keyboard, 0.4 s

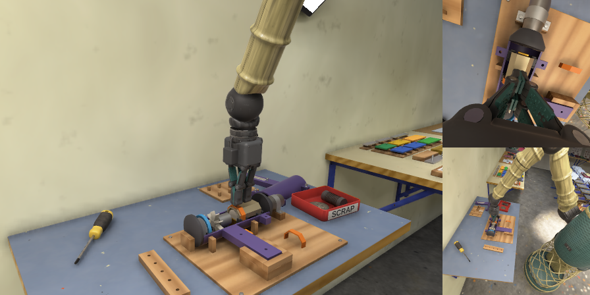R 53 327 778, -1 100 1, 62 1 -78, 0. Base. Camera 411, 0 25 97, 100 -1 0

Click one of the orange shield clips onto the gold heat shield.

> f10
